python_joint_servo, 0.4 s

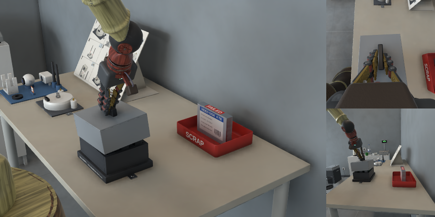R joints -3 1 42 103 58 35 -123, 536 164 193, 18 50 -85, 97 -25 6, 15. Torso joints 255. Camera -270 -753 728, 68 60 -41, 65 -76 -2
arm.servo_j([-0.053, 0.011, 0.726, 1.804, 1.016, 0.614, -2.139])
arm.gripper.move(0.015)
torso.move(0.255)

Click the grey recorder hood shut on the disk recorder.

arm.servo_j([-0.005, 0.056, 0.732, 1.764, 1.023, 0.682, -2.165])
arm.gripper.move(0.000)
